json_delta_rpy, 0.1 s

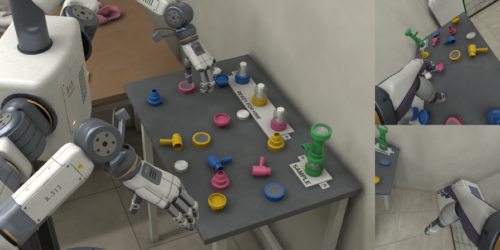R 400 -330 319, 0 0 -100, 100 0 0, 96, tips 15 -12 123, 21 106 124, 4 106 125, -13 107 122, -28 104 102. L 379 369 106, 0 0 -100, -74 68 0, 56, tips 15 -11 125, 24 -82 125, 6 -83 125, -10 -40 66, -22 -39 59. Base. Camera 561 -1046 1186, -11 74 -66, 99 14 -1

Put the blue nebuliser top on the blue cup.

{"left": {"position": {"x": -22.4, "y": 4.2, "z": -1.7}, "rotation": {"roll": 0.1, "pitch": -0.2, "yaw": -1.8}, "grip": 0.59}}
